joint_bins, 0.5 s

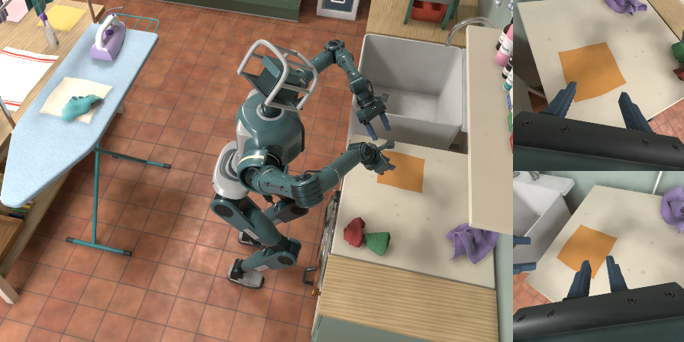R joints 141 35 -125 119 -93 34 53, 484 -45 1034, 59 45 -67, 60 -80 0, 26. L joints 92 63 -74 131 76 -65 38, 448 145 990, 58 -41 -70, -57 -82 0, 70. Torso joints 282. Base. Camera 275 -1271 2458, -14 60 -79, 97 23 0

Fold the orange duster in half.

128 128 128 128 128 128 128 60 128 128 128 128 128 128 128 162 128 128 135 127
